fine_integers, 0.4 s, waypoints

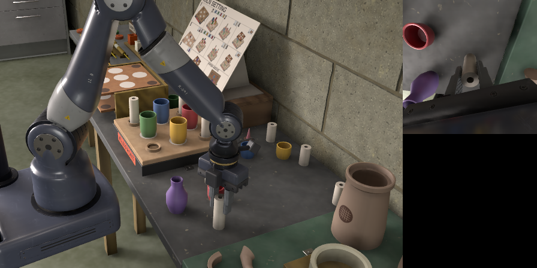R 355 -230 63, 0 0 -100, 30 -95 0, 28. Base. Camera -187 -949 760, 48 72 -49, 84 -54 3
35479,-22990,6298,-31026,-4722,52,2815,0,0,0

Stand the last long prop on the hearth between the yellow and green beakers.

35473,-22649,12133,-31005,-4723,48,2320,-2,7,2
